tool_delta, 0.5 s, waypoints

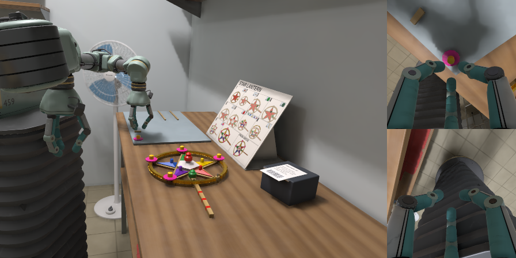R -304 269 691, 0 100 0, -96 0 -28, 31, tips 0 -24 147, 20 12 146, -21 12 146. L -209 346 1189, 0 100 0, 99 0 10, 27, tips 0 21 147, 18 -11 147, -19 -11 147. Base. Camera 418, 2 28 96, 100 -6 0

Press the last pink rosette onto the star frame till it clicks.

R494497500500501500500i500500500m500500500 L506502503500499500499t500499500i500501500m500500500 B500494500
